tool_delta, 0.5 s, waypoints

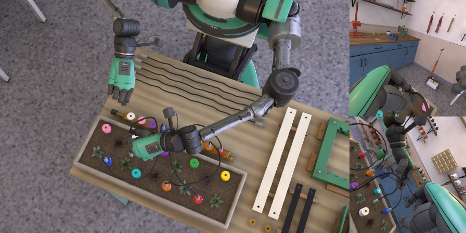R -236 1088 488, -30 91 -27, 11 -24 -96, 10, tips 15 29 124, 15 64 126, 7 44 74, -10 40 67, -21 40 59. L -215 1127 381, -54 63 56, 78 14 61, 0, tips 18 -39 125, 21 -52 126, 6 -45 63, -10 -43 56, -22 -42 51. Base. Camera 1413, -6 93 36, 100 7 0

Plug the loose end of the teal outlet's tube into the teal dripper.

R477503548505531529499t500500500i500500500m500500499l500500499 L505499495505499496500t499484495i499515494m500500501r500500500l500500500 B500500500
